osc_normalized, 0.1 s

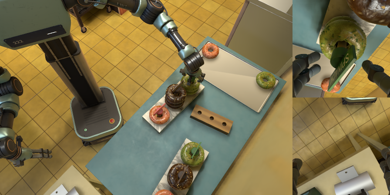R 500 -228 184, 0 0 -100, 0 100 0, 126, tips 0 -75 146, 12 74 147, -12 74 147. L 335 666 173, -20 23 -95, -66 -75 -4, 69, tips 0 44 145, 12 -42 147, -12 -42 146. Base. Camera 846 246 1190, -42 12 -90, 33 94 -3

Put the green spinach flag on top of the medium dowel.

[0.000, 0.000, 0.000, 0.000, 0.000, 0.000, -1.00, 0.000, 0.000, 0.000, 0.000, 0.000, 0.000, 0.000, 0.000, 0.000, 0.013, -0.007, 0.109, 0.000, 0.000, 0.000, -0.11, 0.000, 0.000, 0.000, 0.000, 0.000, 0.000, 0.000, 0.000, 0.000, 0.000, 0.000, 0.000]
